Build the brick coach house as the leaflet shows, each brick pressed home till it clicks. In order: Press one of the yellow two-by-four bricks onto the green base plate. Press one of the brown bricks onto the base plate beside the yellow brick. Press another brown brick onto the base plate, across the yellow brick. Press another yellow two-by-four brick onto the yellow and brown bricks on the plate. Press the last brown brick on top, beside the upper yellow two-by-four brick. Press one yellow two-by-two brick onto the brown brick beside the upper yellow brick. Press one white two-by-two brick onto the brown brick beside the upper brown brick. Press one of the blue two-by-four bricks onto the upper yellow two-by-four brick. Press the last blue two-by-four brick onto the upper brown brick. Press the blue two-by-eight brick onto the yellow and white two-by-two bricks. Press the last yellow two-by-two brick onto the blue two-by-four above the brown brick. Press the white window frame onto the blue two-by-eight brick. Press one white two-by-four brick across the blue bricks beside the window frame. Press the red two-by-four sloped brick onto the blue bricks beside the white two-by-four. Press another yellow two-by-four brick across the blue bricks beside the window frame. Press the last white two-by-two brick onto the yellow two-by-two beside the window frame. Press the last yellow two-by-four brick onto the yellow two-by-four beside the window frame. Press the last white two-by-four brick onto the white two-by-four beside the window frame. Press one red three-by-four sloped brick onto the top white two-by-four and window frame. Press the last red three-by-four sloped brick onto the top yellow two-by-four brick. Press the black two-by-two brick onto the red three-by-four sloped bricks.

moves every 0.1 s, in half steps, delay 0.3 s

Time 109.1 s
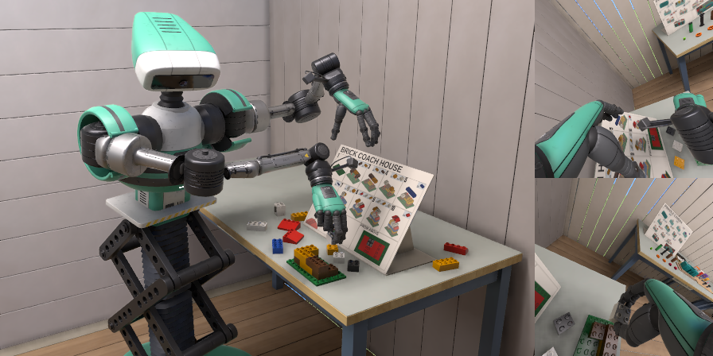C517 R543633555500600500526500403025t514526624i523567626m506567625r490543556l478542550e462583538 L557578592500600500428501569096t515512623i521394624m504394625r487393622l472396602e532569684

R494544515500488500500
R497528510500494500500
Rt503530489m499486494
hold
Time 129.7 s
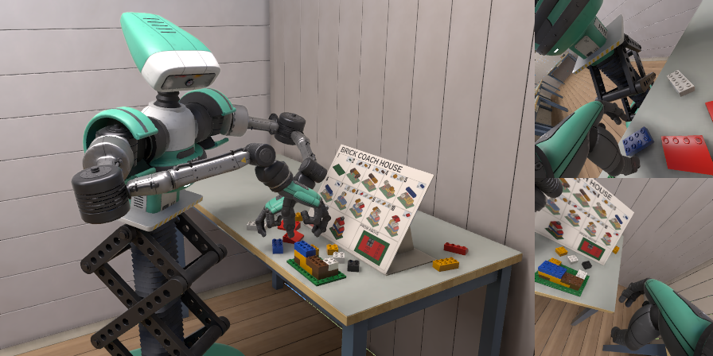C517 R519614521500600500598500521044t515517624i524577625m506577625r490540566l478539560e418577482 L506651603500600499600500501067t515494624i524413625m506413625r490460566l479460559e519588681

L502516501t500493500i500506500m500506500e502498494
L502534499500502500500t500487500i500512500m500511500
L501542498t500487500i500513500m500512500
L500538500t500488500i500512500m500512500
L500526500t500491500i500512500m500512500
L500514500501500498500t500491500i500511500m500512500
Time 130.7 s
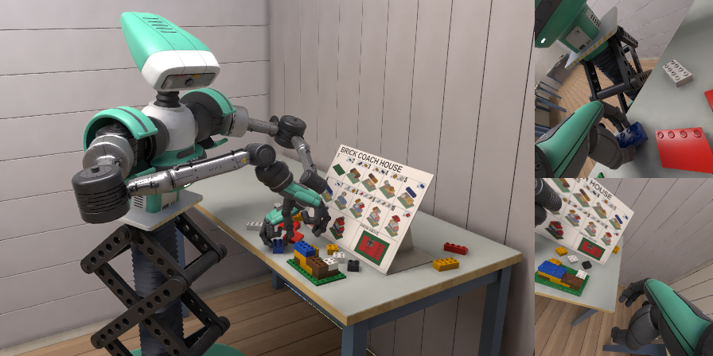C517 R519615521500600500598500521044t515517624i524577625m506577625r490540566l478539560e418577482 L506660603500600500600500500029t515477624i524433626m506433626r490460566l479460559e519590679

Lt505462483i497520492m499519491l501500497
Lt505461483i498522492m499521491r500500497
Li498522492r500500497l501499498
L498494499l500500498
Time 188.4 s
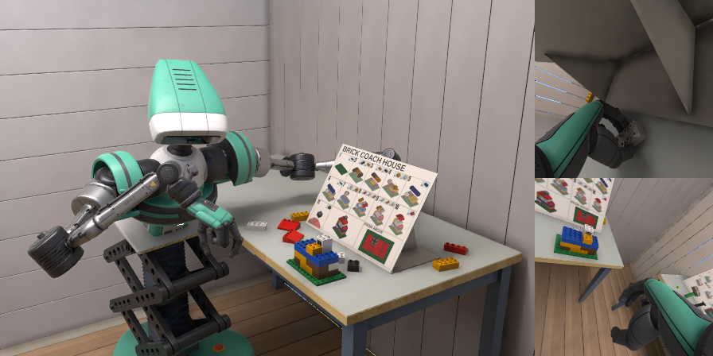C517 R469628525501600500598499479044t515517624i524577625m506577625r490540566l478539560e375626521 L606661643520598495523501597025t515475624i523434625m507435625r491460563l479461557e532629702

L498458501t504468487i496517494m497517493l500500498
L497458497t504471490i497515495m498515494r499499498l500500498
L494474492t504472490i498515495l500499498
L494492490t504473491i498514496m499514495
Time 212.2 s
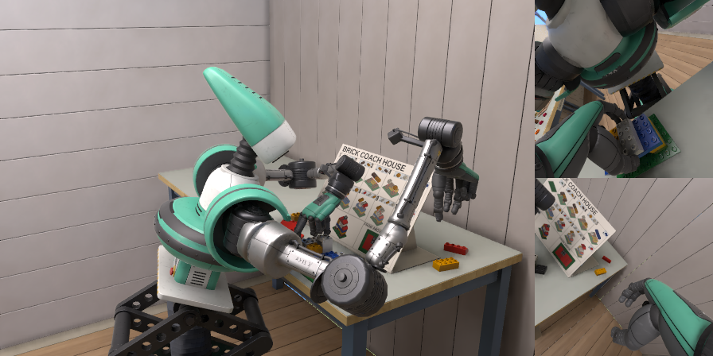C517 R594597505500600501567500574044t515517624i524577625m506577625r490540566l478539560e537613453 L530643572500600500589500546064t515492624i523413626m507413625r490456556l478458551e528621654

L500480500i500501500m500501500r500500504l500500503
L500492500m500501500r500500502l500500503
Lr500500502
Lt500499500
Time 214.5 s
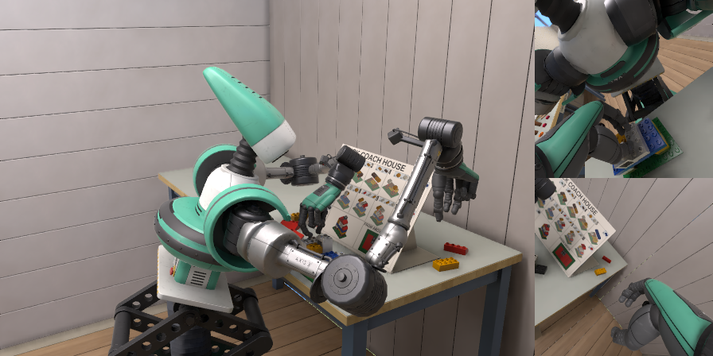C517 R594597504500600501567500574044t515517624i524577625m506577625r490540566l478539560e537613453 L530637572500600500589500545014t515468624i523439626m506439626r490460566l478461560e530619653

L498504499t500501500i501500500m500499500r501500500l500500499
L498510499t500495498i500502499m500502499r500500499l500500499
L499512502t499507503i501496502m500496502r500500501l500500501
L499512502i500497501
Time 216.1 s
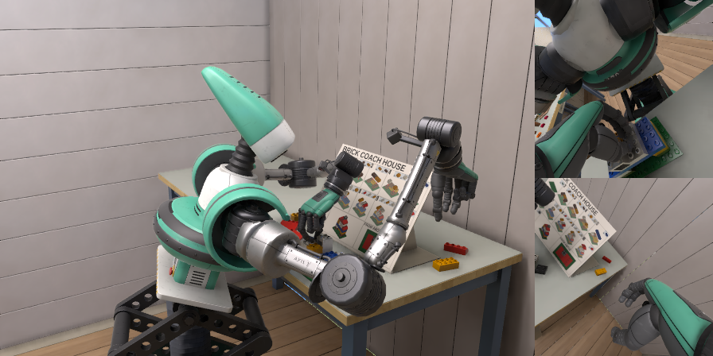C517 R593597504500600501567499574044t515517624i524577625m506577625r490540566l478539560e537613453 L529641572500600499589500545009t515467625i523443624m506444623r490460566l478461559e529621654

Lm501491505
Lt500499500i500501500m500493504
Lt500501501i499503499
hold
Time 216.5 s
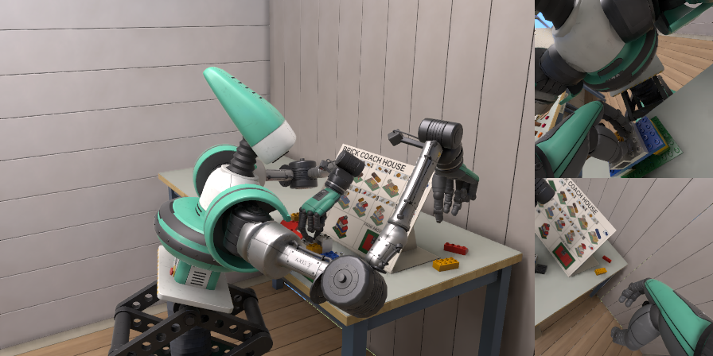C517 R594598505500600501567500574044t515517624i524577625m506577625r490540566l478539560e537613453 L530641572500600499590501545011t515465624i524438627m507441625r490460566l478461559e529622654

R505502495500498500500t500496500i500504500m500504500 L502504501m500492504
R513504483500492500500t500490500i500509500m500509500 L500494500
R522512467500484500500t500485500i500514500m500514500 L500480500t500501500
R533532451500476500500t500483500i500517500m500517500 L500456500500498500500
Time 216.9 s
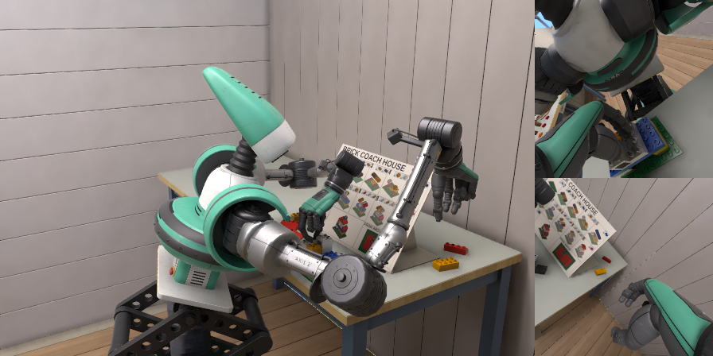C517 R594598505500600501567500574044t515517624i524577625m506577625r490540566l478539560e537613453 L529641572500600499589501545009t515464624i523440626m506441625r490460566l478461559e529622654

R539554442500470500500t501482500i499514501m500518500 L500434506500490500500m500503498e501464504
R548574439498462499500i499512500 L497424524500470500500m500506497e483458532
R551582444499458498500 L494420542500448500500m500506497e462458560
R547580457499460498500i500503499 L491420554500436500500e448460575
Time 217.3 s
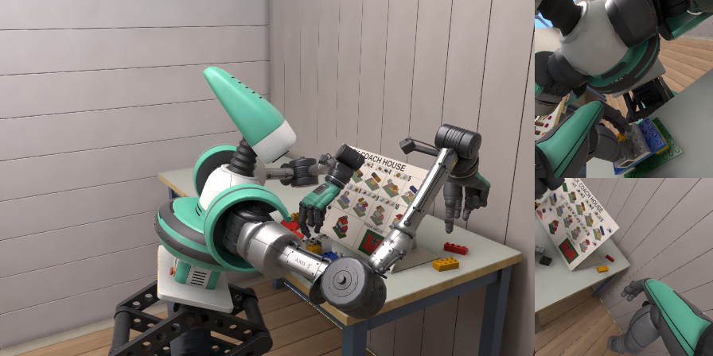C517 R598602497500600501557499582078t514500624i524594626m506594626r490540566l478539560e536614453 L530635572500600499589501546014t515466625i523441626m506434629r490460566l478461559e529620653

R540566470498466499500 L492416558502432501500
R529548479498474499500 L492416558502430501500
R518530486498484499500 L492416556500430500500
R506514493500492500500 L491418556500430500500
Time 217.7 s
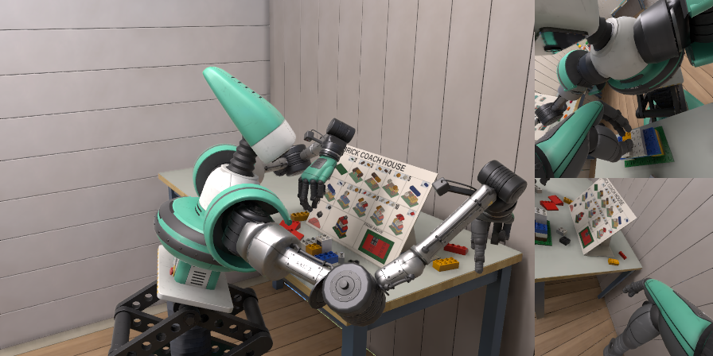C517 R608617487500600501533499594096t515491624i523603625m506603626r490540566l478539560e537618454 L529619580501600499568500574010t515466625i523441626m506440626r490460566l478461559e523611663

L492416556500432500500e427456546
L492416556502432501500
L492416556502432501500
R500502500 L494424552501434502500
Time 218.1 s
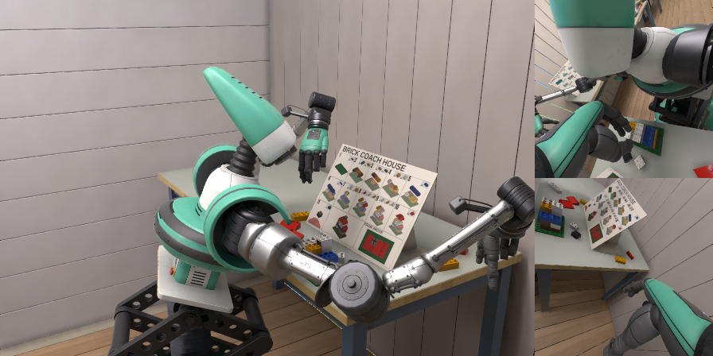C517 R611623485500600501523499597096t515491624i523603625m506603626r490540566l478539560e540619457 L527602592501600499526500597010t515466625i523441626m506440626r490460566l478461559e510603675

L495430548500442500500
L495444540500452500500
L495458532500462500500
L496476520502472501500
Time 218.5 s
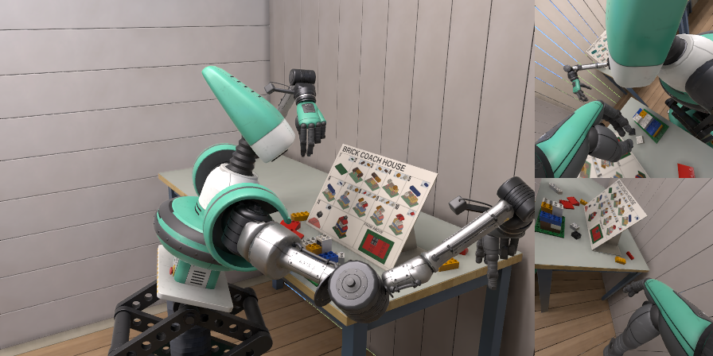C517 R611623485500600501523499597096t515491624i523603625m506603626r490540566l478539560e540619457 L526584604500600500475500597010t515466625i523441626m506440626r490460566l478461559e496594682

L499488512502484501500
hold
hold
L500500500500500500500
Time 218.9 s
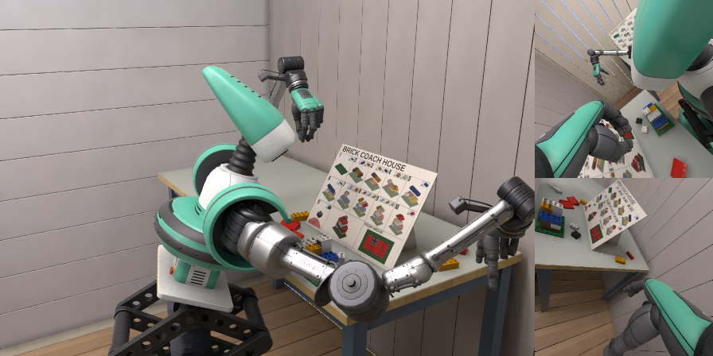C517 R611623485500600501523499597096t515491624i523603625m506603626r490540566l478539560e540618457 L526578608500600500456500590010t515466625i523441626m506440626r490460566l478461559e492591683

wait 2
B500500504
B501500514
B502499529
B504499543
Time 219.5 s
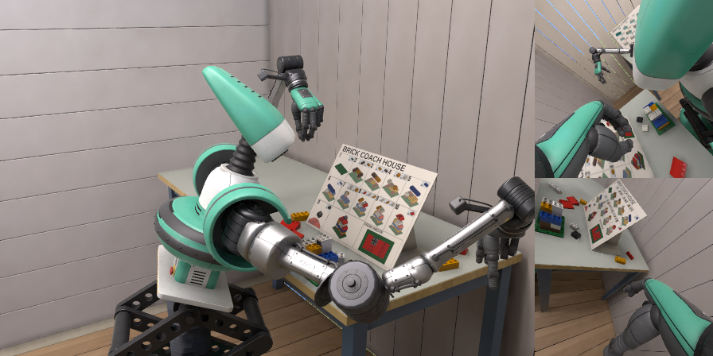C517 R611623485500600501523499597096t515491624i523603625m506603626r490540566l478539560e540618457 L526578609500600500455500589010t515466625i523441626m506440626r490460566l478461559e492591683

B505499555
B506499565
B506499574
B506499579
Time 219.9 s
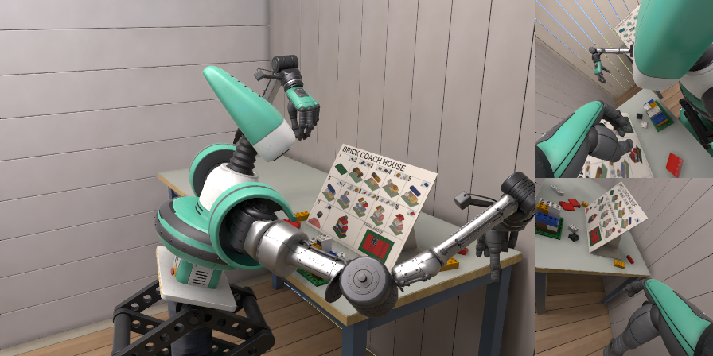C517 R618623499500600501514499599096t515491624i523603625m506603626r490540566l478539560e551619467 L522578615500600500448500585010t515466625i523441626m506440626r490460566l478461559e479591686

B507499582
B507499582
B507499580
B506499575
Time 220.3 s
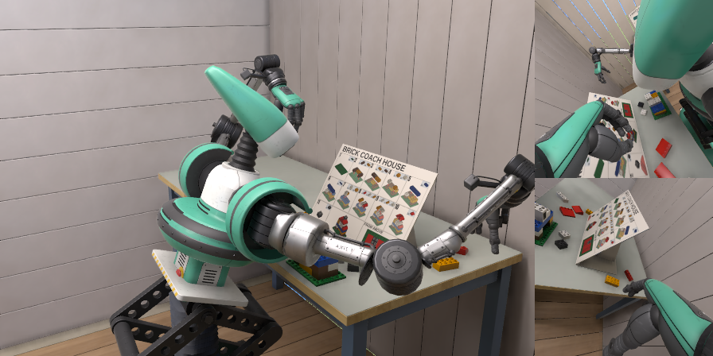C517 R629623534500600501494499600096t515491624i523603625m506603626r490540566l478539560e571619490 L511578628500600500431500573010t515466625i523441626m506440626r490460566l478461559e454591690

R498498499501500498500 B506499568
B505499558
B504499546
B502499532
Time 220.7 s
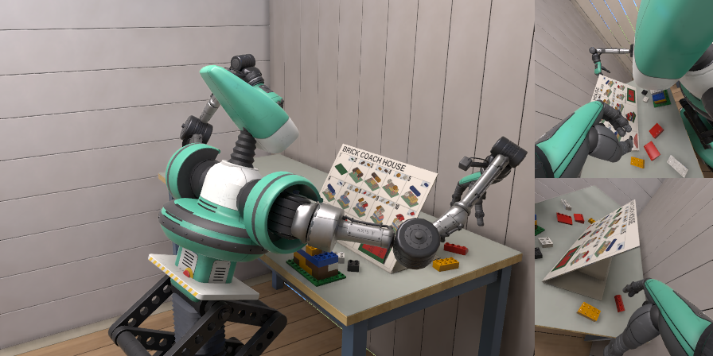C517 R632623569499600501475499597096t515491624i523603625m506603626r490540566l478539560e582618511 L499578639500600500419500558010t515466625i523441626m506440626r490460566l478461559e434591688

B501500518
hold
hold
hold
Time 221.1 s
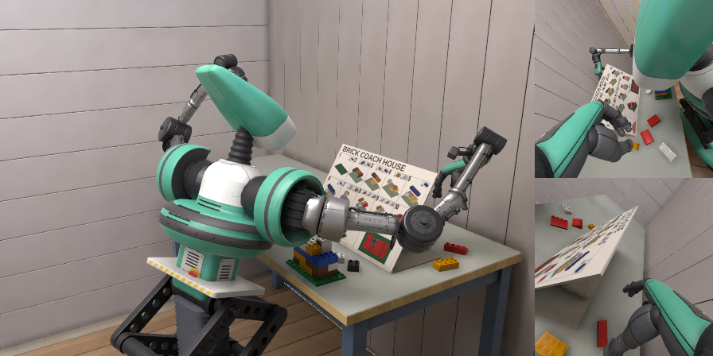C517 R630623594500600501462499592096t515491624i523603625m506603626r490540566l478539560e589619529 L489578645500600500412500547010t515466625i523441626m506440626r490460566l478461559e418591685

hold
hold
hold
R504518493500494500500
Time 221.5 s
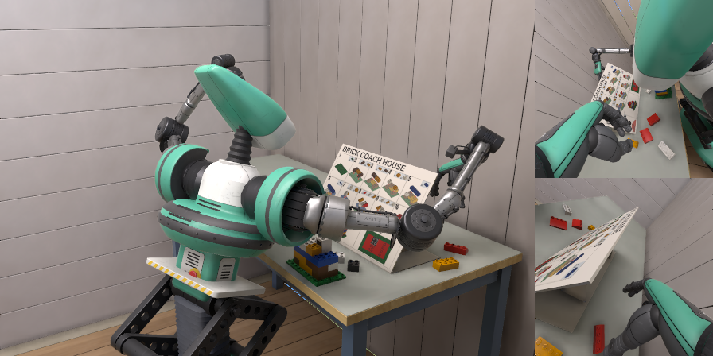C517 R630623596500600501461499592096t515491624i523603625m506603626r490540566l478539560e589619531 L488578645500600500411500546010t515466625i523441626m506440626r490460566l478461559e417591684

R512538487501486498500
R526562482501476498500
R535576481501468498500
R536586489500458500500
R532584499498450499500
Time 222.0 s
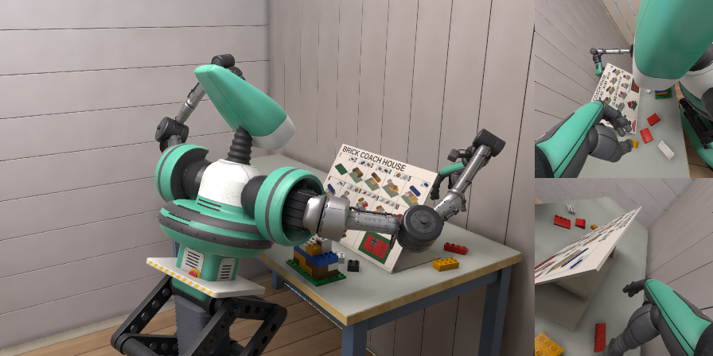C517 R632627594501600501455499589096t515491624i524603625m506603625r490540566l478539560e589620530 L488578645500600500411500546010t515466625i523441626m506440626r490460566l478461559e417591685

R520570510499450498500
R510554515499458498500
R503538511501474498500
R500526506501486498500
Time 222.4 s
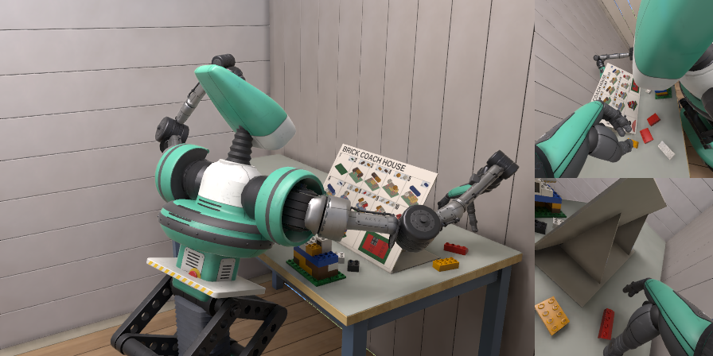C517 R638642593500600502435499576096t515491624i524603625m506603625r490540566l478539560e589621538 L488578645500600500411500546010t515466625i523441626m506440626r490460566l478461559e417591685

R500514500
hold
hold
hold
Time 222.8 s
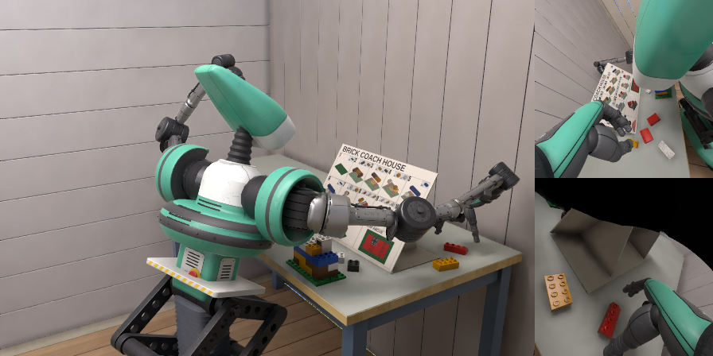C517 R639651595501600502420499560096t515491624i524603625m506603625r490540566l478539560e589620546 L488578645500600500411500546010t515466625i523441626m506440626r490460566l478461559e417591685

hold
R500514500t500507501i500493501m500495500
R499530502t500512501i500488501m500489500
R499540502t499512500i500488500m500489500
R500534500t499509499i500491499m500488500
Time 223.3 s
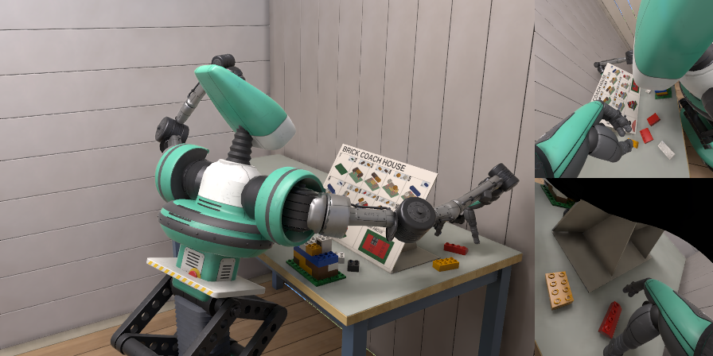C517 R639652595501600502420499560096t515491624i524603625m506603625r490540566l478539560e589620546 L488578645500600500411500546010t515466625i523441626m506440626r490460566l478461559e417591685

R500524500t500509499i500491499m500488500
R500512500500500500500t500512500i500489500m500488500
Rt500506500i500498500m500498499
Rt501519499i500493500m500494499r500500498l500500498
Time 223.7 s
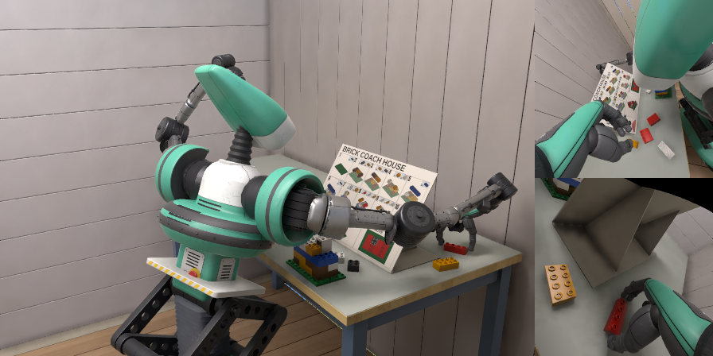C517 R639659595501600502420499560068t515505624i523588625m506589626r490540566l478539560e589623546 L488578645500600500411500546010t515466625i523441626m506440626r490460566l478461559e417591685

Rt502535493i499485498m500486496r500500497l501500497
R500502500t504544488i498478497m500480495
Rt504542489m500479495r500500497l501501497
Rt504543487i498476496m499477494r500500497
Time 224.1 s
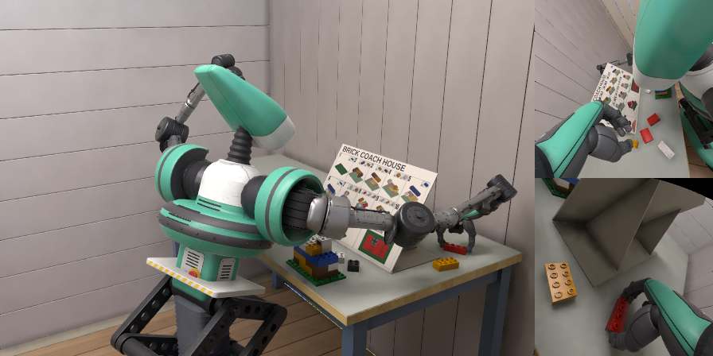C517 R639660595501600502420499560059t515510624i524584625m506584625r490540565l478539559e589623546 L488578645500600500411500546010t515466625i523441626m506440626r490460566l478461559e417591685

Rt504542488l500500498
R500498500t503537490i499479497m499480495r500500497l500500498
R500488500t503534492i499481497m500482496l500500498
R500474500t502530493i499483498m500485497r500501497l500501498
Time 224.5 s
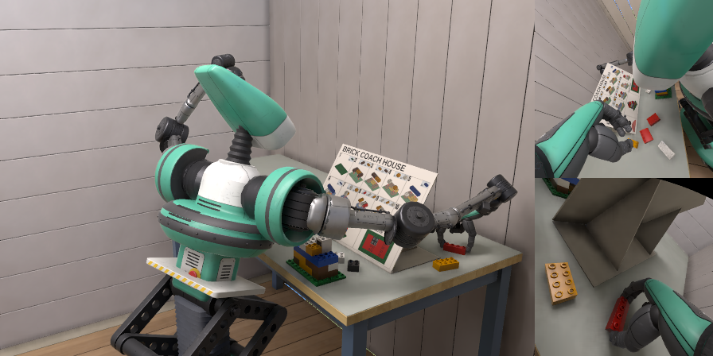C517 R639660595501600502420499560057t515512624i523584625m506584625r490540561l479540555e589623546 L488578645500600500411500546010t515466625i523441626m506440626r490460566l478461559e417591685

R500456500t502528495i499485499l500501498
R498438499t502526496i499486499m500487498r500501498e506468502
R496422501t502525496e509450496
R488424499500496500500r499501499l500501499e506452485
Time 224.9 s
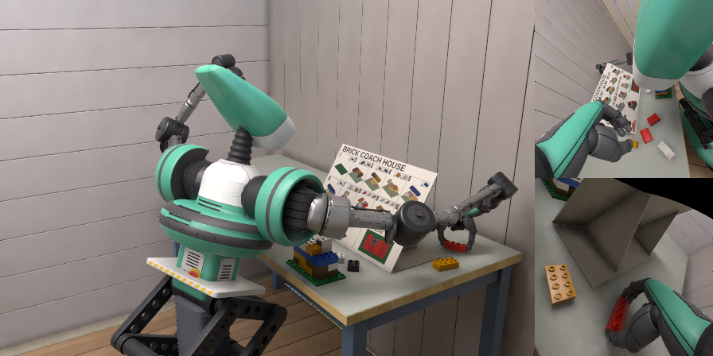C517 R639657595501600502420499560058t515511624i524584625m506584625r490541558l479540553e589622547 L488578645500600500411500546010t515466625i523441626m506440626r490460566l478461559e417591685

R474442497500492500500t502527496e504474470
R467466499t503531494i499484498m499485497r499501499e502496465
R473486507499504502500t503533493i499483498m499484497r500501499e500506471
R485496510501508502500t503534493i498482498m499483497
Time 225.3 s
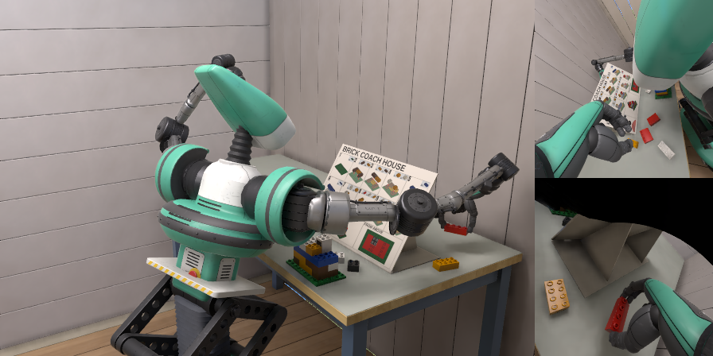C517 R638643595501600502419500558058t515511624i524584625m507584625r490541557l478541551e590615546 L488578645500600500411500546010t515466625i523441626m506440626r490460566l478461559e417591685

Rr500501499
R499500502500502500500
hold
R500498500
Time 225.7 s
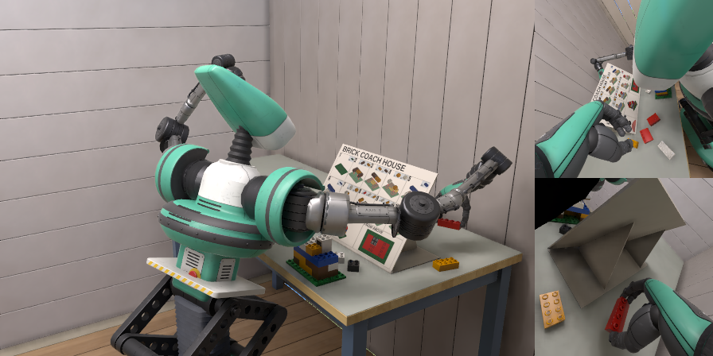C517 R633640596501600502420499559058t515511624i523583625m506583625r490542556l478542551e590614540 L488578645500600500411500546010t515466625i523441626m506440626r490460566l478461559e417591685

R498496499t502533493i499483498m500485497 L498498499
R498482499502500501500e495498509 L497486497e523502507
R499462498502500499500e490478514 L495468495502500499500e545496511
R499448498e485452517 L497452495e554486507
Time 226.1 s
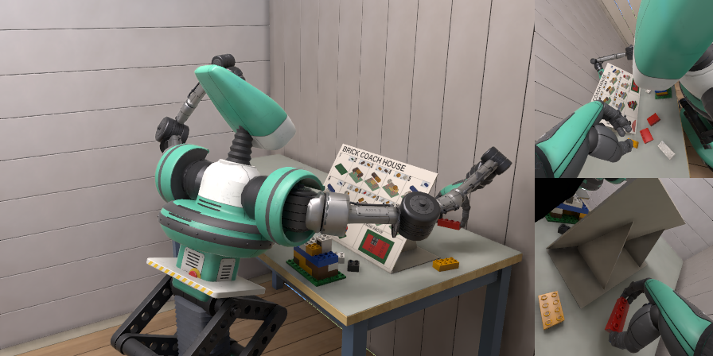C517 R633640596501600502420500560058t515511624i523583625m506583625r490543556l478542551e590615540 L488578645500600500411500546010t515466625i523441626m506440626r490460566l478461559e417591685

R499448498e484436514 L497450497e546478500
R498462499t502532494i499484498e485440517 L500460500e537482496
R501482502498500501500e487456515 L505478505499500502500e530492496
R501500502e493480510 L507494506e525506499
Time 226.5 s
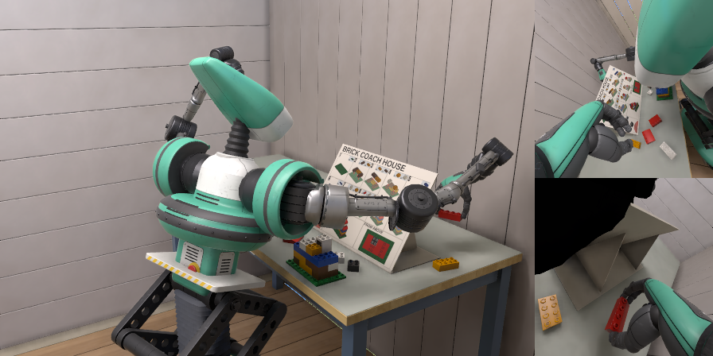C517 R633632596501600503420499560058t515511624i523583625m506583625r490543556l478542551e589610542 L487571644501600501411500546010t515466625i523441626m506440626r490460566l478461559e424590686

R502508501 L505504505
Rt502531494m500486497
L498498499500500500500
hold
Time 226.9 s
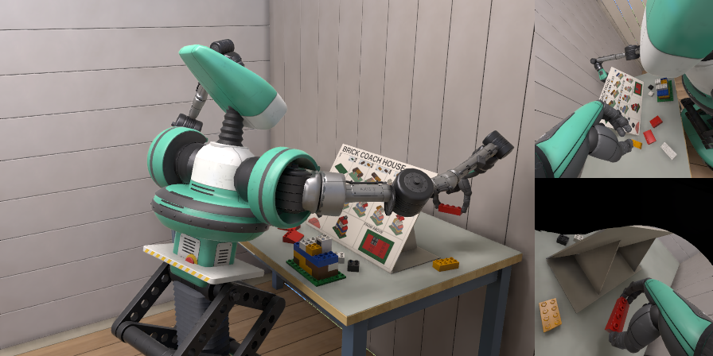C517 R633629596500600502420499560058t515511624i523583625m506583625r490543556l478542551e586601545 L488567645500600501411500546010t515466625i523441626m506440626r490460566l478461559e430588685

hold
B495496492
B485489476
B473481456
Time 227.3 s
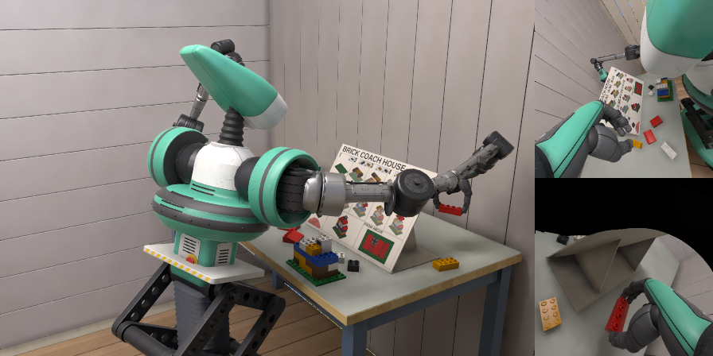C517 R633629596500600502420499560058t515511624i523583625m506583625r490543556l478542551e586601545 L488567645500600501411500546010t515466625i523441626m506440626r490460566l478461559e431589685

B464476442
L499494483502500501500 B460473437
B463475441
B471480453
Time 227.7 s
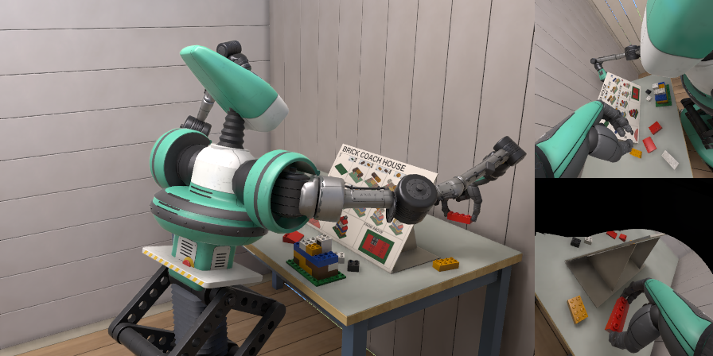C517 R635629575501600501425500566058t515511624i523583625m506583625r490543556l478542551e584601531 L494568635500600500415500553010t515466625i523441626m506440626r490460566l478461559e437589681

B483489472
B493494485
B494490481
B489479463
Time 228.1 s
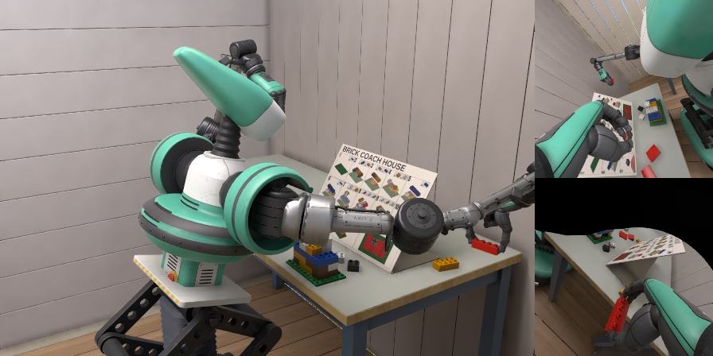C517 R632629530501600503436499577058t515511624i523583625m506583625r490543556l478542551e575601494 L501567610500600501424499565010t515466625i523441626m506440626r490460566l478461559e454589665

B481469446
B478464438
B478465440
B483472450
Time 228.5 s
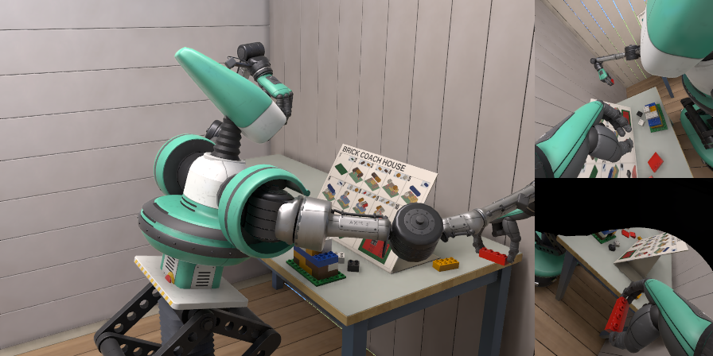C517 R631629514501600501441500581058t515511624i523583625m506583625r490543556l478542551e572601481 L507568604500600499429501570010t515466625i523441626m506441626r490460566l478461559e462589659

B489483468
hold
hold
hold
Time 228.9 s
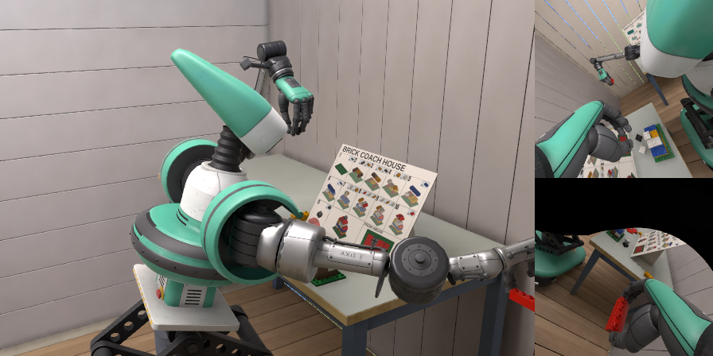C517 R626629468501600502455498589058t515511624i523583625m506583625r490543556l478542551e562601446 L517567576500600501440499580010t515466625i523441626m506440626r490460566l478461559e482589640

hold
hold
hold
hold
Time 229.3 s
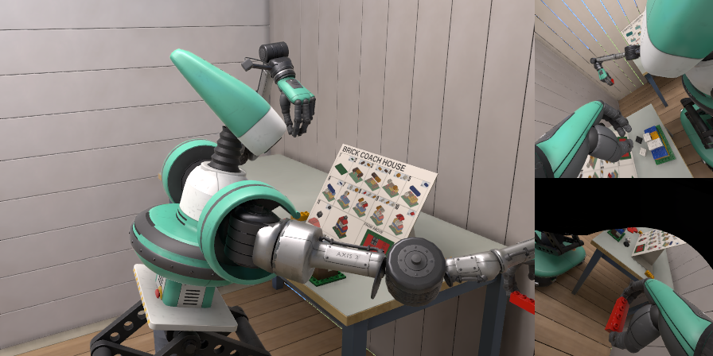C517 R625629468501600502456499590058t515511624i523583625m506583625r490543556l478542551e560601442 L517568577500600500441500581010t515466625i523441626m506441626r490460566l478461559e484589638

hold
hold
hold
R489496516500494500500
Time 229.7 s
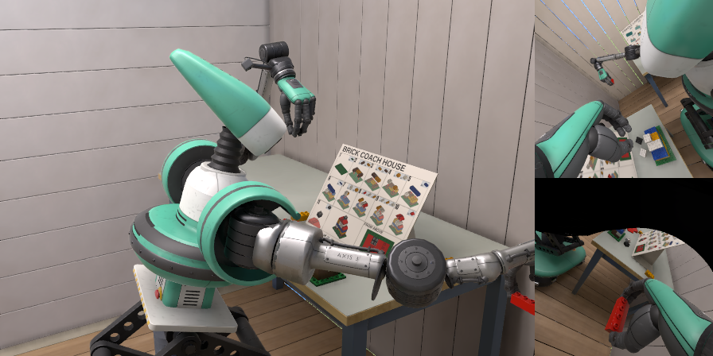C517 R625629467501600502456499590058t515511624i523583625m506583625r490543556l478542551e560601442 L517567576500600500441500581010t515466625i523441626m506441626r490460566l478461559e485589637

R478494533500486500500
R459494555500476500500e493516488
R443496569500472500500e490514476
R427498583500466500500e487506471
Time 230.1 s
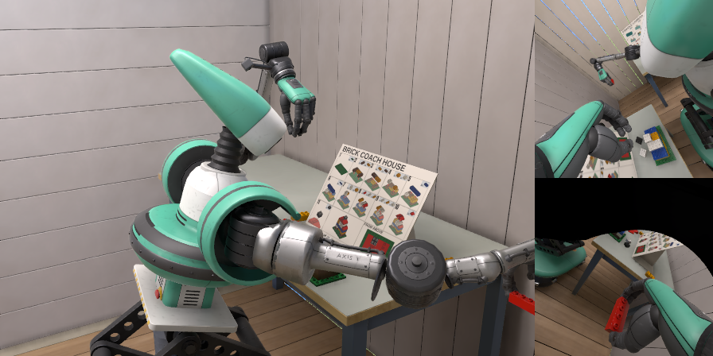C517 R624629469501600502453499589058t515511624i523583625m506583625r490543556l478542551e560602442 L517567576500600500441500581010t515466625i523441626m506441626r490460566l478461559e485589637

R416498591502462501500e491496479
R410498597502460501500e496494491
R410498599501460502500e504502509
R410498599501458502500e509510526
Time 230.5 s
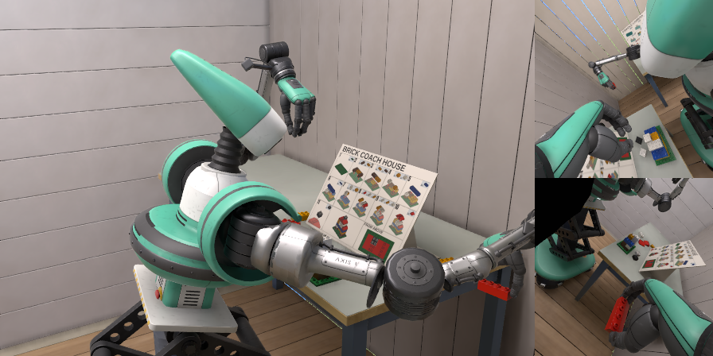C517 R613628483502600501436501577058t515511624i523583625m506583625r490543556l478542551e558604438 L517567576500600500441500581010t515466625i523441626m506441626r490460566l478461559e485589637

R412498598501458502500e515498533
R412498598502460501500e516494538
R412498598500460500500e519498551
R412496600502460501500e520498562
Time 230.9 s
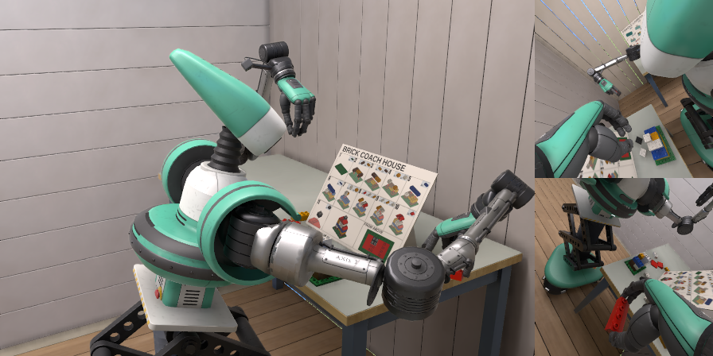C517 R595628502501600502417500556058t515511624i523583625m506583625r490543556l478542551e558604439 L517567576500600500441500581010t515466625i523441626m506441626r490460566l478461559e484589637

R412498600501460502500e518488568
R412498598499462502500e516486575
R410498597500460500500e513492587
R410498597502460501500e509484592
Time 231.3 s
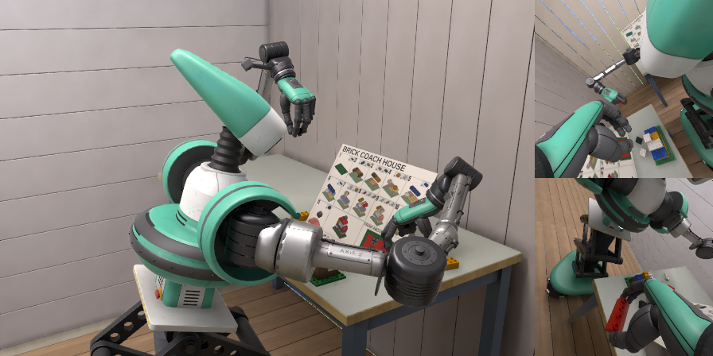C517 R578628522501600502405500531058t515511624i523583625m506583625r490543556l478542551e562604448 L517567576500600500441500581010t515466625i523441626m506441626r490460566l478461559e485589637

R411498595502462501500e504476597
R413496596500462500500e495478605
R411498595500462500500e487484613
R410502597499462502500e477464610
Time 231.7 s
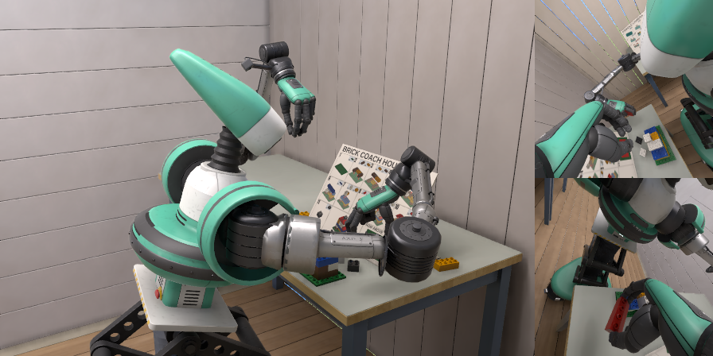C517 R559628544500600502400500501058t515511624i523583625m506583625r490543556l478542551e565599470 L517567576500600500441500581010t515466625i523441626m506441626r490460566l478461559e484589637

R413504596502464501500e468452614
R419508589502464501500e457462606
R425514583502468501500e451468600
R437520567500474500500e450468581
